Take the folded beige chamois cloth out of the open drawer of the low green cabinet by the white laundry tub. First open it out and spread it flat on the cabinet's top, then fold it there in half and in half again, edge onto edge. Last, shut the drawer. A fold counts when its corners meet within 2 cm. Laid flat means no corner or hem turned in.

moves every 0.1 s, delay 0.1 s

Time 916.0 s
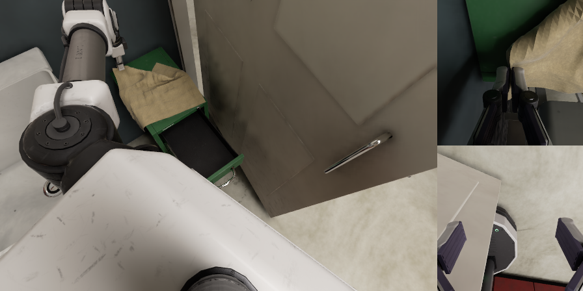C568 R624665300500600500580500441096e604539273 L389688421481598496556508417002e423589363

hold
hold
hold
L500501498502500500500
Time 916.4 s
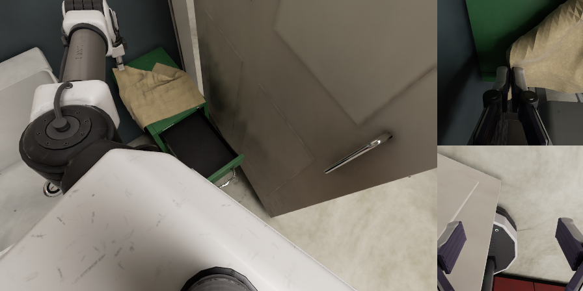C568 R624665300500600500580500441096e604539273 L389688421481598496556507417002e423589363

L500504498504501499505
L499509499506502498500
L497511500507503497517
L495505502506503498500
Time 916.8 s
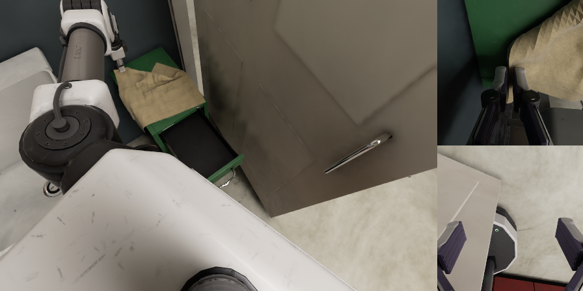C568 R624665300500600500580500441096e604539273 L389691422483599502554511417009e422589363

L496495503505502499515
L503482500502501499500
L512474494500501499512
L526474485497502498500
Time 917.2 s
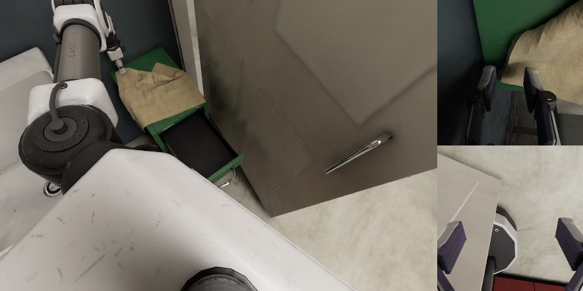C568 R624665300500600500580500441096e604539273 L388689423485599507552514416035e420586362

L538480478496504497512
L545486473495505497500
L549489471494504497510
L551493471494504497500
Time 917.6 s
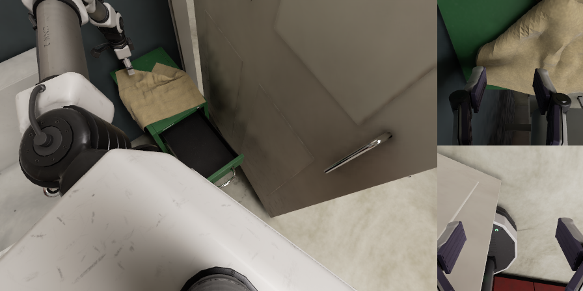C568 R624665300500600500580500441096e604539273 L403682415489599504548508413056e416568363

L551496474495503498500
L553502478497502497500
L554507482498501497500
L554511484500501496500
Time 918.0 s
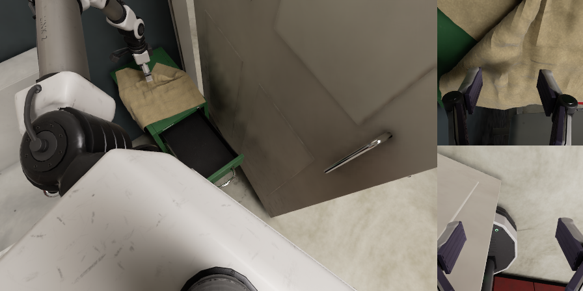C568 R624665301500600500580500441096e604539273 L424682406493600499545503411061e421561364

L554513486500500496500
L554514487500500496500
L552514488501500496500
L544515489501500497500
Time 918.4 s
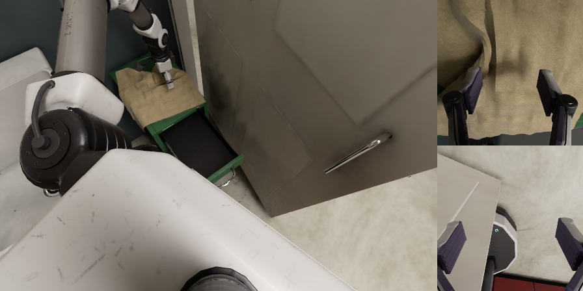C568 R624665300500600500580500441096e604539273 L446687402497600499544501410061e437561368

L533516491501500497500
L519516494
L508516496500500499500
L502512497
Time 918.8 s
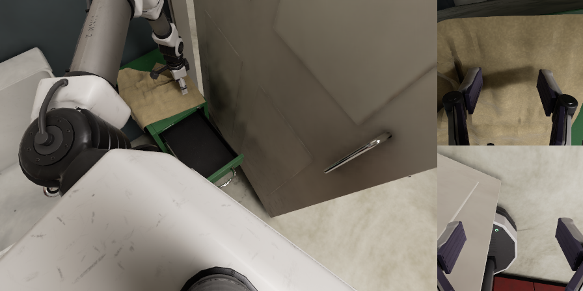C568 R623665300500600500580500441096e603539273 L457694399500600500544501410061e450566369

L501507499500500499500
L500502499
hold
hold
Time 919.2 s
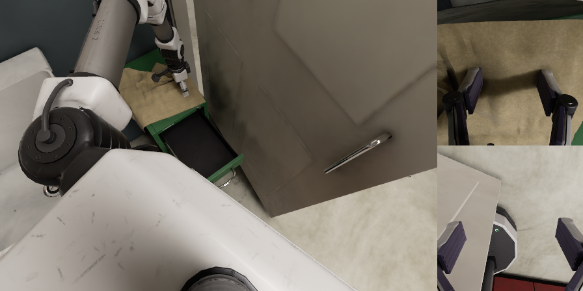C568 R623665300500600500580500441096e603539273 L457697399500600500544500410062e452570369

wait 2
L500499499
L501499500500499500500
L502500502
L505501507500497500500
L507501511500496500500
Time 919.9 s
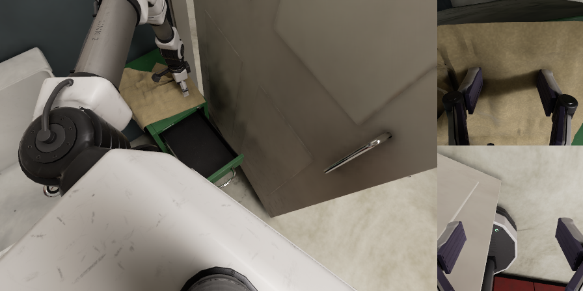C568 R624665300500600500580500441096e603539273 L458697400501600500545500411061e452570369

L509501515500495500500
L510501516500495500500
L509501514500495500500
L507501510
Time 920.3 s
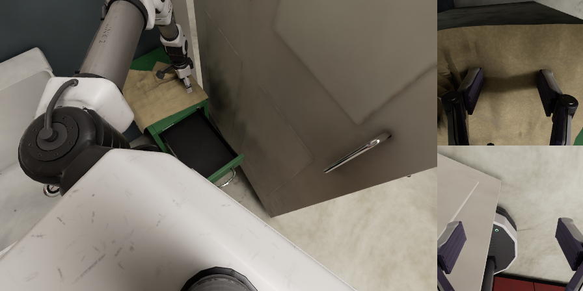C568 R623665301500600500580500441096e603539273 L461698406500600500550500414062e456574369

L504501506500498500500
hold
hold
hold
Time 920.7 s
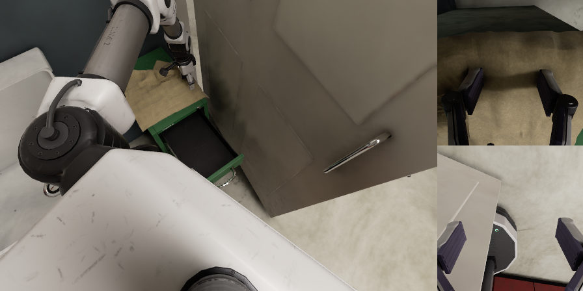C568 R623665301500600500580500441096e603539273 L463698409500600500553499415062e458576369

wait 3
L498493499
L494485499501500501503
L483475499501500503500
L471469499500500504500
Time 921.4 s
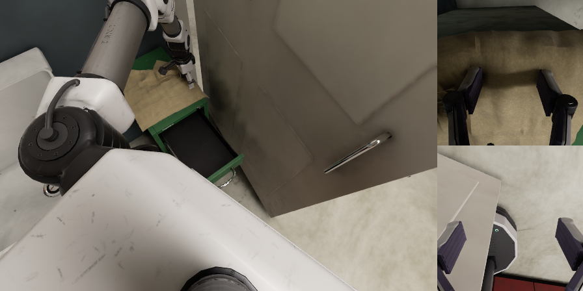C568 R623665300500600500580500441096e603539273 L462695409500600500553500416062e456573369

L457471501499500505500
L446477504499500505493
L440486506500500504500
L438492507501500503490
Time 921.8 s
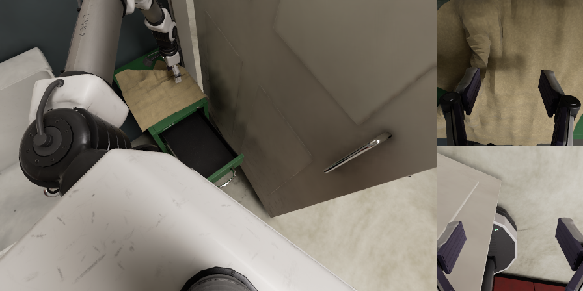C568 R623665300500600500580500441096e603539273 L446685410494600500553503415062e443563369

L437495508501500503500
L437497508501500503493
L438499510502500502500
L440502512503500501491
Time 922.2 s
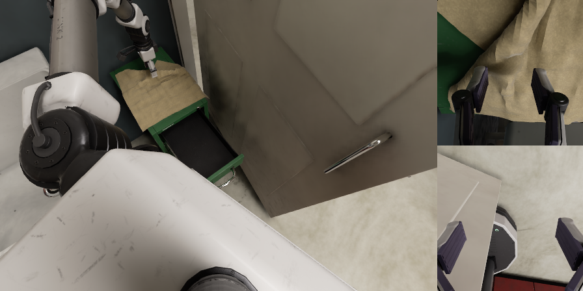C568 R624665300500600500580500441096e604539273 L422683413492600501553505415046e427565366

L443506515503500501500
L449508517504500501495
L462508515504500501500
L475505511
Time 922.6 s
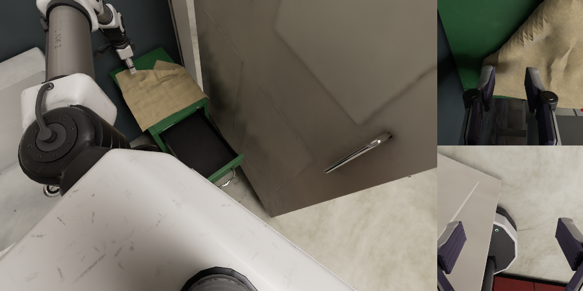C568 R624665300500600500580500441096e604539273 L399686419491600504553508416032e420575364

L488502506
hold
L500499499501500500500
L500498498
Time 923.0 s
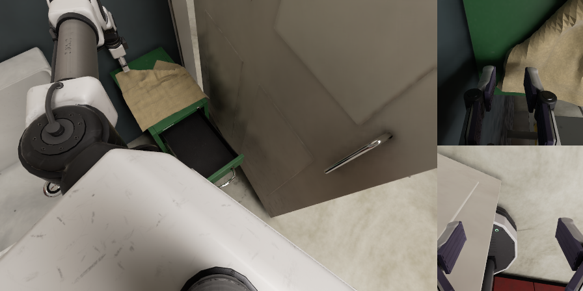C568 R624665300500600500580500441096e604539273 L393687423491599506553510416032e420582363

hold
L500498498
L498500498500501500500
L495503497500503499500
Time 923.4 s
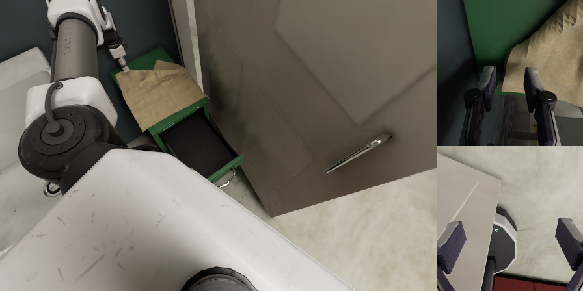C568 R624665300500600500580500441096e604539273 L393687423491599507553510416032e420582363

L490508497500505498497
L486512497499507496500
L486514497499507496500
L491513497500505497500
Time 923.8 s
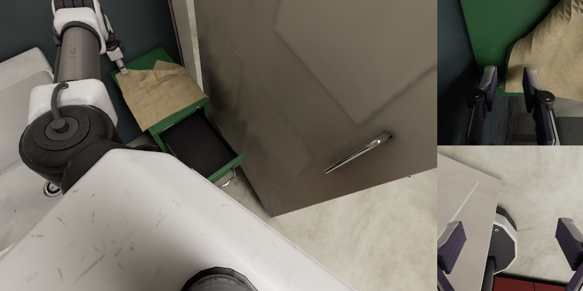C568 R624665300500600500580500441096e604539273 L389691422494600506548508413029e419590361

L497510498
L500506498
L501503498
hold
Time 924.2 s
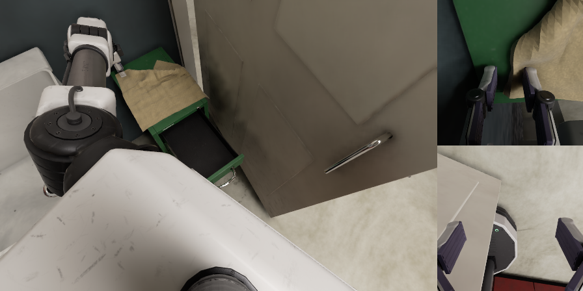C568 R624665300500600500580500441096e604539273 L387696422497600506544506411029e418603357

hold
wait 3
L501499497
hold
hold
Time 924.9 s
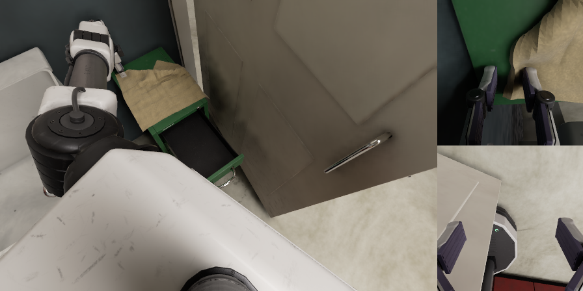C568 R624665301500600500580500441096e604539273 L386696422497600506545506411029e417605356

L501500497500500500493
L501500496
L502500494500500500487
L502499494
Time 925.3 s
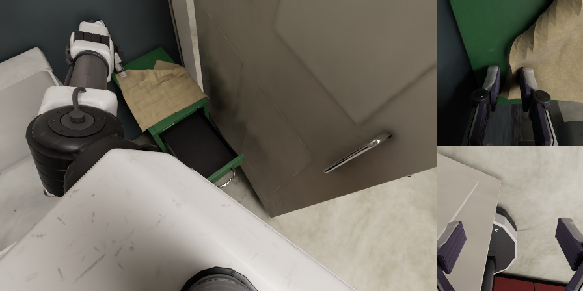C568 R624665301500600500580500441096e604539273 L386696422497600505544506411019e417606356

L503499494501500500495
L502500495502500501500
L502500495502500501495
L503500494502500501495
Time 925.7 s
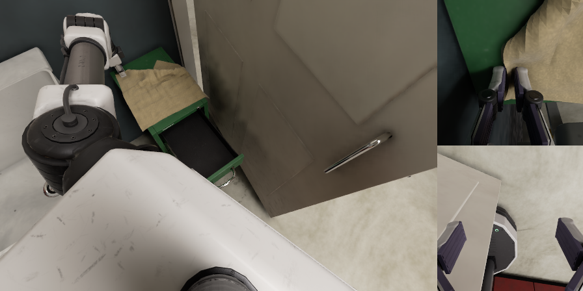C568 R624665301500600500580500441096e604539273 L387697420497600507545508411007e418597359

L503499494501500501500
hold
L501500496
hold
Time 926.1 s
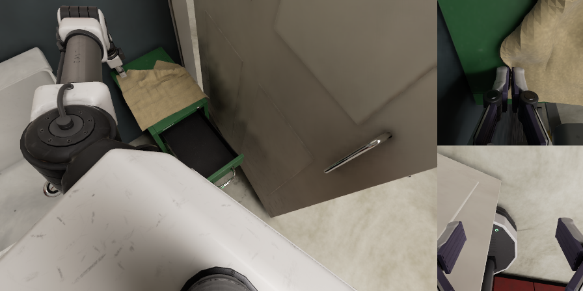C568 R624665301500600500580500441096e604539273 L388697419496600508544509411002e419593361

hold
hold
L504494494498500502500
L508488490497499504500
L516476484494498506500
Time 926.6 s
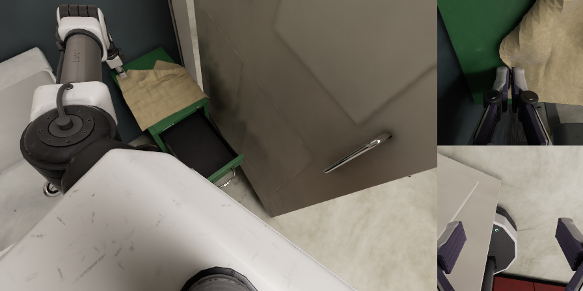C568 R624665301500600500580500441096e604539273 L388696418495600507544508411002e419591361

L522467479491497508500
L528460475489497509500
L528459473488497510500
L529460472489497510500
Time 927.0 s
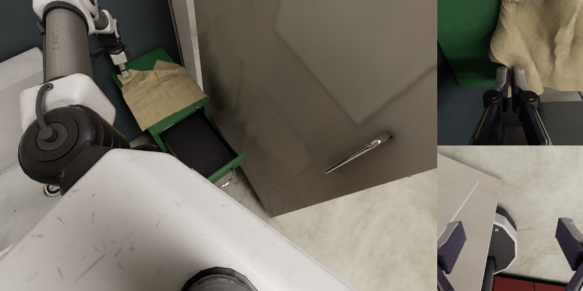C568 R624665300500600500580500441096e604539273 L396686411486599497547504412002e417572363

L530464470490496510500
L533468467491496509500
L534472465492496508500
L534479463494497506500
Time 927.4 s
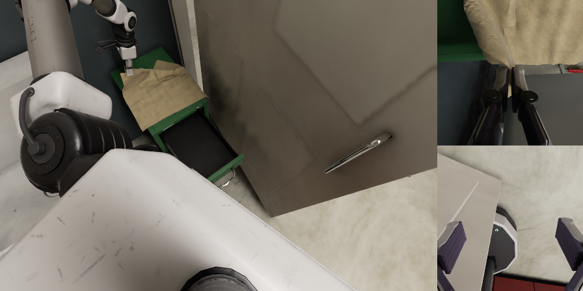C568 R624665300500600500580500441096e604539273 L409672400474595484550499414002e416557361

L532487461496497504500
L529501459499497500500
L526513458502497497500
L523523458505497494500
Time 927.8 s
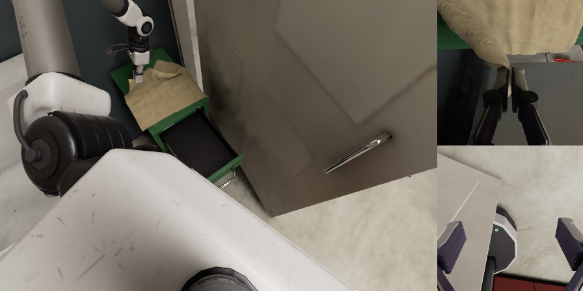C568 R624665300500600500580500441096e604539273 L421667386469593478554498416002e417550361

L520528459506497493500
L518532460507497491500
L516534462507498489500
L514533465507498488500
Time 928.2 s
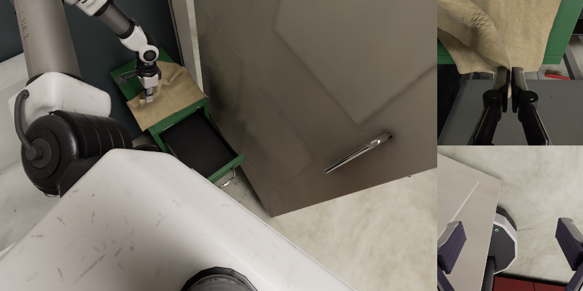C568 R624665301500600500580500441096e604539273 L430678371478596485556500417002e416554361

L511529469506498489500
L508520476505498492500
L505512483504498494500
L503505491503499496500
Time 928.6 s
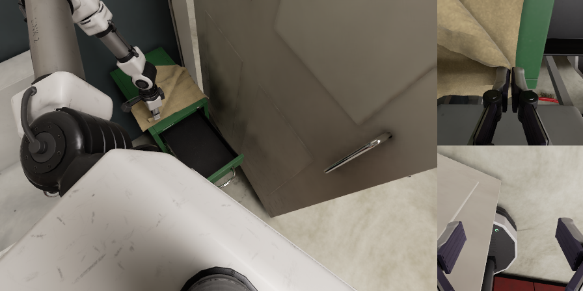C568 R624665301500600500580500441096e604539273 L435690359491599493558499419002e417561362

hold
hold
hold
hold
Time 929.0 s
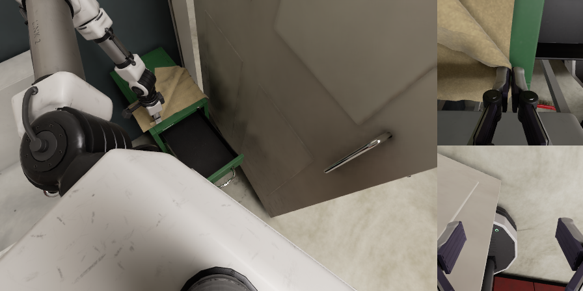C568 R624665301500600500580500441096e604539273 L436692357495600496559499419002e415562362

hold
hold
L500500500
hold
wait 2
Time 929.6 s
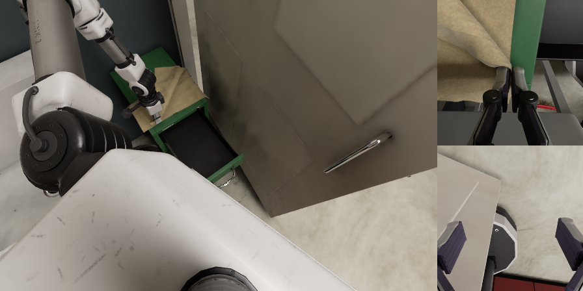C568 R624665301500600500580500441096e604539273 L435692358495600496559499419002e416562362

L496499497
L491499496
L485500495501501499500
L480500494
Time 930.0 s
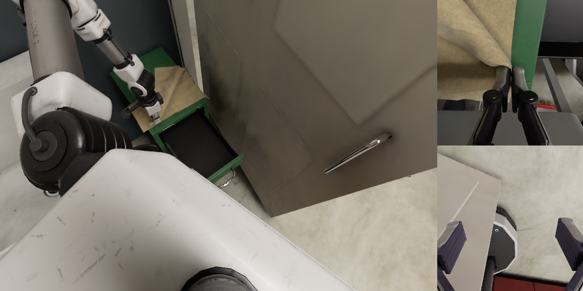C568 R624665301500600500580500441096e603539273 L434692357495600496559499419002e413563361

L478501494501501499500
L479500496501501499500
L484500497
L489500498501500499500
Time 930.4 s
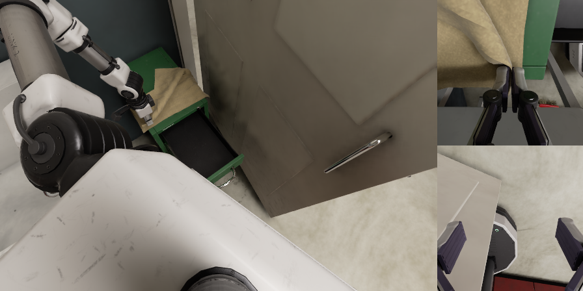C568 R624665301500600500580500441096e604539273 L426693356497600497558499418002e398566353

hold
hold
hold
hold
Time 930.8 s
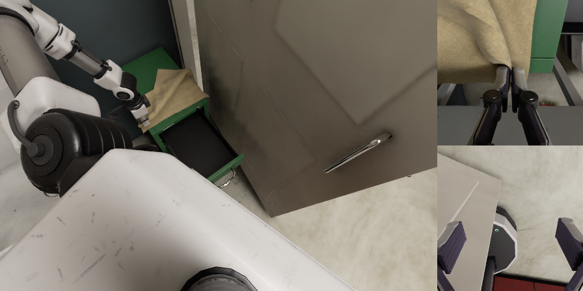C568 R624665301500600500580500441096e604540273 L423693355498600498558499418002e392568349

hold
hold
L501498497499500500505
L503498494498500500514
L505497491497500499500
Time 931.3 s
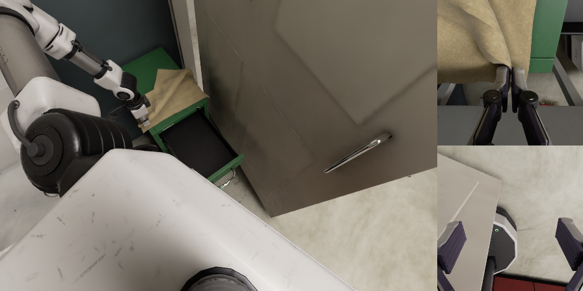C568 R624665301500600500580500441096e604540273 L423693355498600497558499418002e392568349

L506494490497500499513
L505485493497498500500
L503476499496497502504
L500470511495494505500
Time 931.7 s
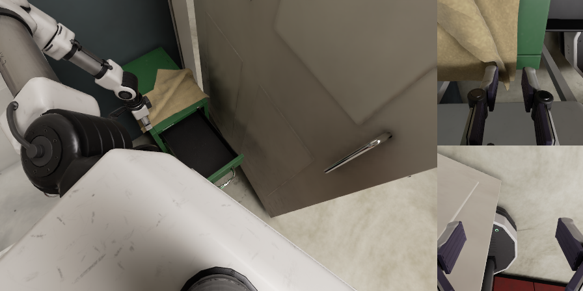C568 R624665301500600500580500441096e604539273 L425691352498600493558495419026e389568346

L496468525495491508500
L492472542497486508500
L493479553500482506500
L496488558503480503500
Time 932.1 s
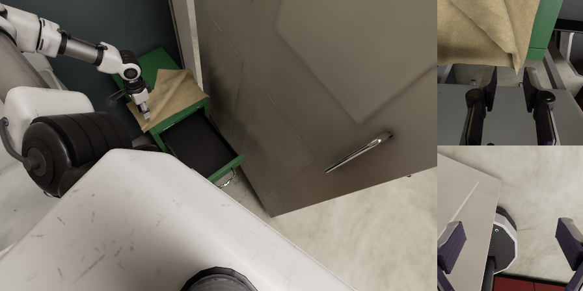C568 R624665301500600500580500441096e604540273 L425680362491599486568496427030e385567343

L500495559505480502500
L503500560506479501500
L506503560506478501500
L507508559507477500500
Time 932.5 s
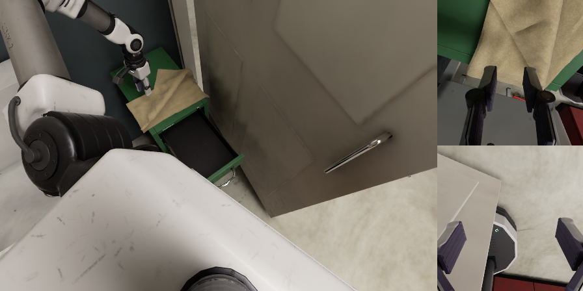C568 R624665301500600500580500441096e604539273 L424678386492599488586501449030e408556357

L507512559508477499500
L506516555509478498500
L506517550508480497500
L505514537506484496500
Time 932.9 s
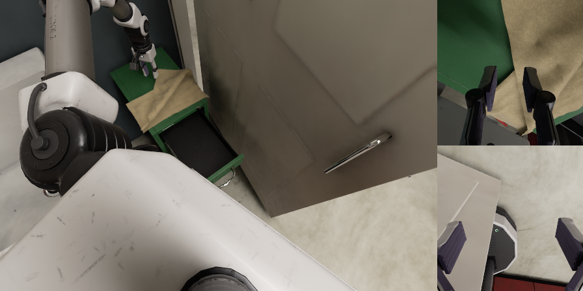C568 R624665300500600500580500441096e603539273 L426683409495600495597504478030e428564366

L504509524504489496500
L501504510502494497500
hold
hold
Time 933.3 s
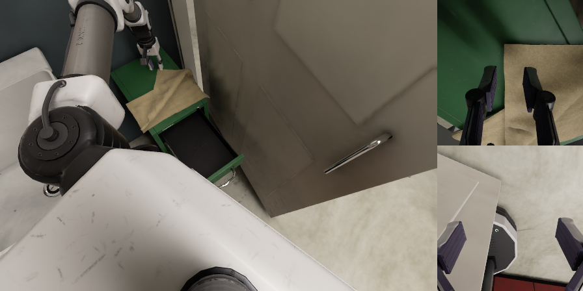C568 R624665300500600500580500441096e604539273 L428687421500600499600500495030e435575367

hold
hold
hold
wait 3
L501505497
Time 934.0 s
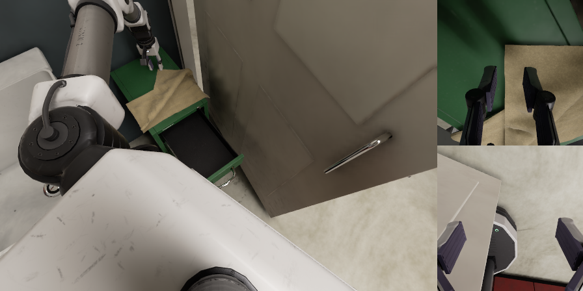C568 R624665300500600500580500441096e604539273 L428687421500600500600500495030e435575367

L502512496500499499500
L502517496
L502518496
L502515497
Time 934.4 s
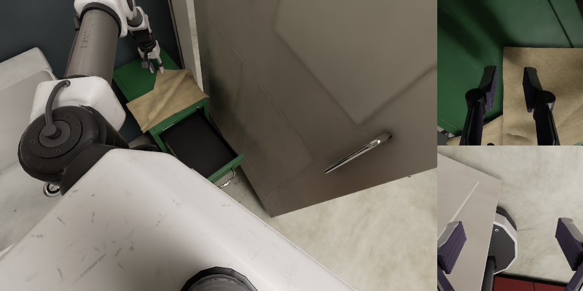C568 R624665300500600500580500441096e604539273 L429692421501600499600499496030e437579367

L501509498
hold
hold
hold
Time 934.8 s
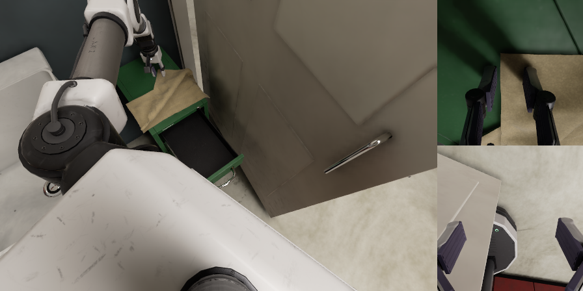C568 R624665300500600500580500441096e604539273 L429697420501600499600499496030e438585367

hold
hold
hold
L500499499
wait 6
L501500499500500500495
L502499499
L503499498500500500490
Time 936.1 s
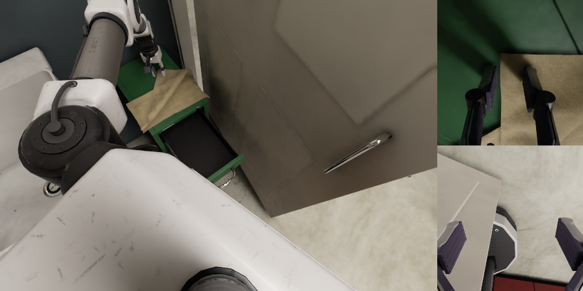C568 R624665300500600500580500441096e604539273 L429697420502600500600498496029e438585367

L504499498
L504499498500500502493
L504500499500500504500
L505500498501500505494
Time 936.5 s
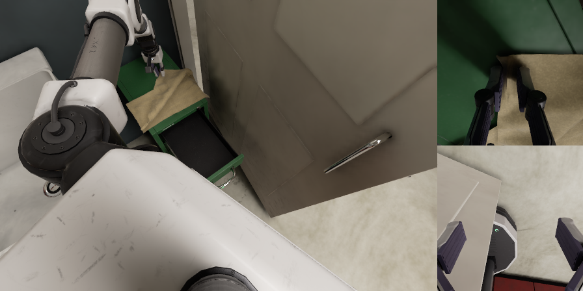C568 R624665300500600500580500441096e604539273 L430697420501600500600499496012e439584367

L505500498501500504494
L505500498
L504500498
L503500498
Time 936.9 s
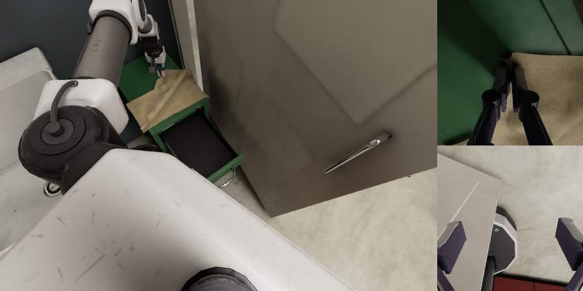C568 R624665301500600500580500441096e603539273 L432697421496600500600504496004e442584368

hold
hold
hold
L501493496499502500500
L502485493498504501500
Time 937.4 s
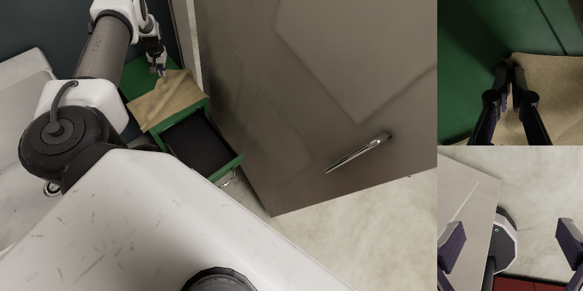C568 R624665301500600500580500441096e603539273 L433697420496600500600504496004e442583368

L504472490498508501495
L506462486497511501500
L511457484496514500500
L517459482494515501500
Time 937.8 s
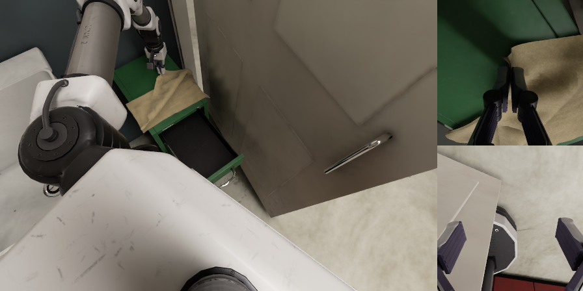C568 R624665300500600500580500441096e604539273 L434688417495600498599505486002e439571368

L525465480494516502500
L533471478494517502500
L538478477495518502500
L540484477496518501500
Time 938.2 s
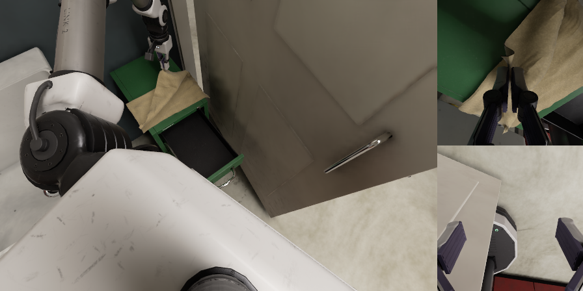C568 R624665300500600500580500441096e604539273 L444674410492599493593505464002e439556367

L541495477497519499500
L542505478498519497500
L541514479500519496500
L537520481501519496500
